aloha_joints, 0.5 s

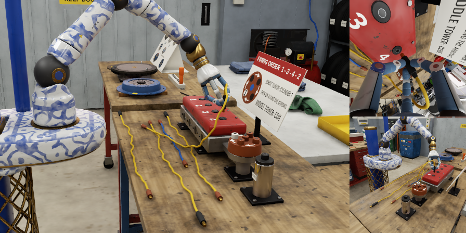R joints -27 39 -17 90 -35 39 85, 661 24 1012, 41 -43 -80, 57 -56 60, 13, tips 0 -14 144, 13 7 144, -14 4 144. Torso joints 582. Base. Camera 150 -1378 1437, 22 92 -31, 97 -22 2
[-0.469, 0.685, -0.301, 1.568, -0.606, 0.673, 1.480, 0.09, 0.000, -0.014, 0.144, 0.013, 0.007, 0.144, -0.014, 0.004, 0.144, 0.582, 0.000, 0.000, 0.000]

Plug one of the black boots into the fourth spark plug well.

[-0.560, 0.749, -0.377, 1.569, -0.687, 0.686, 1.577, 0.00, 0.000, -0.013, 0.144, -0.002, 0.001, 0.135, 0.003, 0.004, 0.136, 0.582, 0.000, 0.000, 0.000]
